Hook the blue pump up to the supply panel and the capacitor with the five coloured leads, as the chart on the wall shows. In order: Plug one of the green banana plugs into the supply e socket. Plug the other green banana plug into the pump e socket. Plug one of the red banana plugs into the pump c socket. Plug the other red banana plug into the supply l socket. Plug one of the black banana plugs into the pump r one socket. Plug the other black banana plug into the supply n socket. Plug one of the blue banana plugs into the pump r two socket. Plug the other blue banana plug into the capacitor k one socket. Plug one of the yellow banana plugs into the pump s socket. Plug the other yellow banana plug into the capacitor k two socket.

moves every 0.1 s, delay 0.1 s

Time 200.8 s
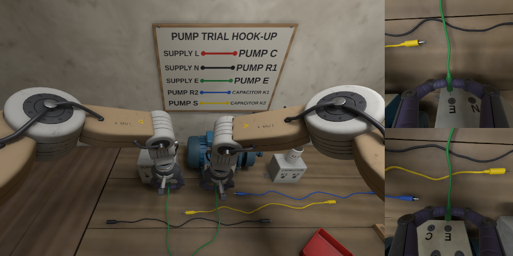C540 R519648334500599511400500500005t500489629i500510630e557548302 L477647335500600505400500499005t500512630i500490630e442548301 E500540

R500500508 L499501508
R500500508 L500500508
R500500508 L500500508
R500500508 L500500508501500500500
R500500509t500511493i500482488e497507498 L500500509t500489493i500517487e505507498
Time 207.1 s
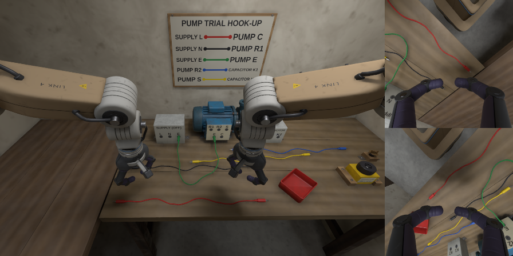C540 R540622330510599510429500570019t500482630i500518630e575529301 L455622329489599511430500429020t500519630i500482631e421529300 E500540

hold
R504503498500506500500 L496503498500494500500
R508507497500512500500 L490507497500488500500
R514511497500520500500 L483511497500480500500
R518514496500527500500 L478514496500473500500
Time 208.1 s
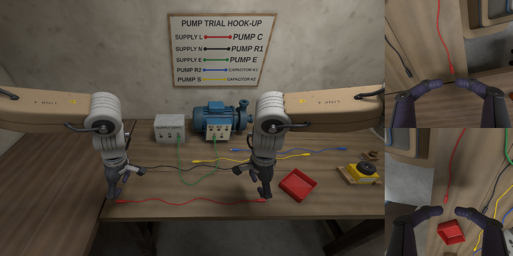C540 R554636327515599501490501599019t500482630i500518630e583541302 L439636326486599501490500400020t500519630i500482631e411541300 E500540

R511531497501509500500 L486531497501491501500
R507524498500505500500 L491524497501495501500
R505515498 L495515498500497500500
R502508498500501500500 L497507499
hold
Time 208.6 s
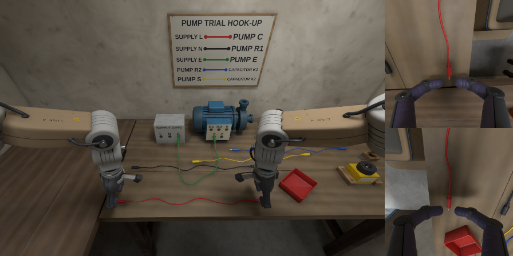C540 R558647326515599500500501600019t500482630i500518630e584548302 L434646325485599500501500400020t500519630i500482631e410547300 E500540

hold
R500500499
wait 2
R502504499 L501505499
R503509500501499500500 L501510499
R505516500 L501517499
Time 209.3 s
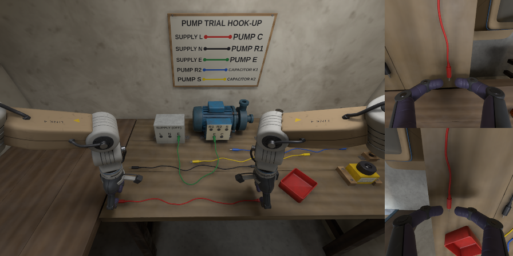C540 R559649327515599500499500600019t500482630i500518630e584549302 L434649326485599500500500400020t500519630i500482631e410548300 E500540

R506521500500499500500 L500522499
R504520500e501518498 L500520500e502518498
R501517499 L500515499e500516498
R500513499 L500510498
R500509499 L500508499
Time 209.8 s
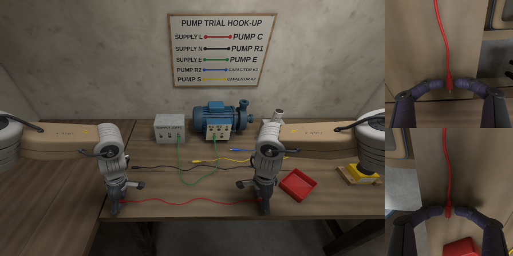C540 R560658327515599500498500600019t500482630i500518630e583557301 L434657325485599500500500400020t500519630i500482631e412556300 E500540

R500505499 L500505500
hold
Ri500500502
Rt500505501i500497501 L500503499t500496501i500504501
hold
Ri500496501 Lt500496501i500504501
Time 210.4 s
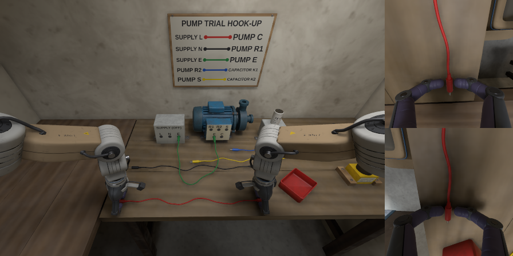C540 R560658327515599500498500600013t500486629i500515629e583557301 L434658326485599500500500400013t500515629i500485630e412557300 E500540

Lt500497501i500504501
Rt500502502i500497502 Li500504501
Ri500500501 Lt500502501i500500501
Rt500499500i500498499 Lt500498498i500505497
Rt500503498i500491496 Lt500494496i500511493
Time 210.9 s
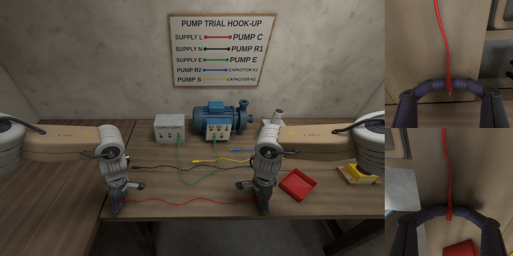C540 R560658327515599500498500600009t500488629i500513629e583557301 L434658326485599500500500400009t500513629i500488630e412557300 E500540

Rt500507495i500485492 Lt500491495i500515491
Rt500508496
Rt500509496i500486493 Lt500490496i500514493
hold
Rt500509496
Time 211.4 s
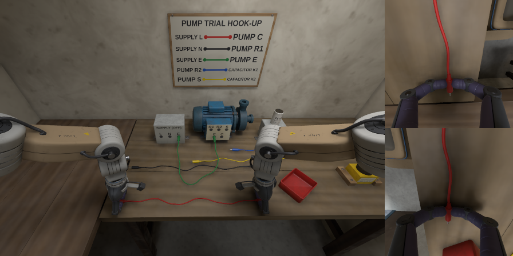C540 R560658327515599500498500600006t500488628i500510628e583557301 L434658326485599500500500400005t500512628i500490629e412557300 E500540

Lt500491495i500515492
hold
R500500499t500514492i500479487 L500500499t500486491i500522485
R500496499t500518488i500474481 L500496499t500482488i500527480
R500490499t500517489i500474482 L500490499t500481487i500528478
R499484498t500514492i500478486 L501485498t500482488i500527480
R499480498t500510495i500482490 L502480498t500486491i500523484
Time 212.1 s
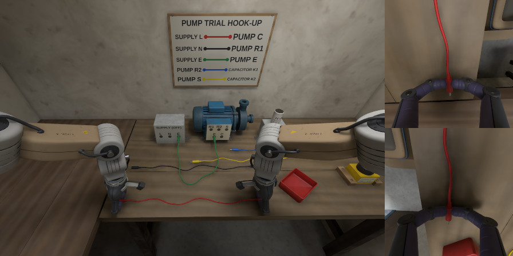C540 R560655327515599500498500600005t500490628i500511629e584554301 L434655326485599500500500400004t500511628i500490629e411554300 E500540

R498477498t500508496i500486492 L503477497t500489494i500519489
R495471497500498500500 L504471497500502500500t500492496i500515492
R492464496500494500500e501474500 L506464497500505500500e498473500
R489463496500488500500t500510494i500484490e496466500 L509463497500512500500t500490494i500516490e502465501
R485467497499480501500e493468500 L511468497500521500500t500489493i500518488e504468499
